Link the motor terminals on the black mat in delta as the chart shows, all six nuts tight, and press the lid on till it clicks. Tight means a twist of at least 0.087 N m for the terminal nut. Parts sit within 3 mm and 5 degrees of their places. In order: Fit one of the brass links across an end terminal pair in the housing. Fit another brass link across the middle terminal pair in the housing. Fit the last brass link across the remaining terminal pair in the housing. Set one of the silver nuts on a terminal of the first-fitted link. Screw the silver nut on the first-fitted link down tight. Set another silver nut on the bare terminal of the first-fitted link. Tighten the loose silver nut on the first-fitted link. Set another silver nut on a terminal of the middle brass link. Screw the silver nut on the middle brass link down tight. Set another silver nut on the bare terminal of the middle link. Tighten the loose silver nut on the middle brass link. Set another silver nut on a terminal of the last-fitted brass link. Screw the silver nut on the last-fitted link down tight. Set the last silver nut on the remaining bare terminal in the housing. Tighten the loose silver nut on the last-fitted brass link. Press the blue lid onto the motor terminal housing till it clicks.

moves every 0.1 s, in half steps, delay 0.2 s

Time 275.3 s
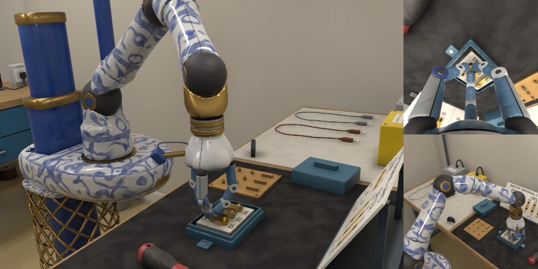C518 R500587411500600500535500594005t500489647i509505647m491505647e478494484

R500508500500568500500t500503498i493496496m507496496e522516508
R500506500500596500500t500504497i491495496m508494495e530522512
R500506500500610500500m507495496
R500506500502614500500i493497497
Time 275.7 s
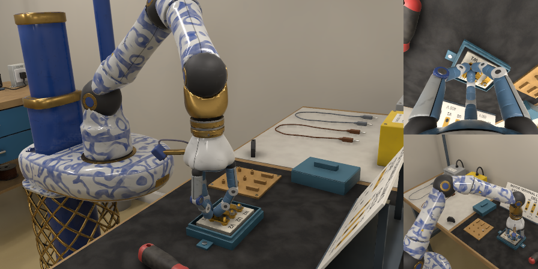C518 R500587411500600500571500570003t500490646i509504646m492505646e481497486

R500506500500614500500e528526510
R498508500500614500500
R498506500500614500500e530528512
R500508500500616498500
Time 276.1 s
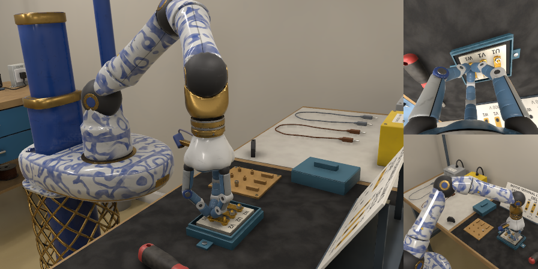C518 R500587411500600500600500497002t500491645i508504646m492505646e486501488

R500508502500616500500e528530510
R498508502502614500500e526532508
R500508500502614500500e524532506
R500510502500614500500e524530506
